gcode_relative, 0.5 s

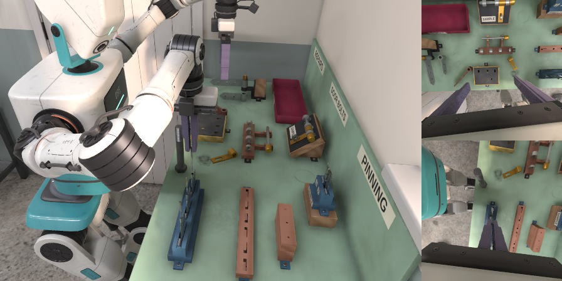R 356 -121 1063, 1 5 -100, 99 -12 1, 5. L 449 231 1134, 0 0 -100, 0 -100 0, 128. Base. Camera 401 -770 1545, 1 81 -58, 100 0 2

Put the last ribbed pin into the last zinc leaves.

T1 G91 G1 X-0.7 Y0.4 Z-3.4 A0.1 B0.2 C0.0 S0.3
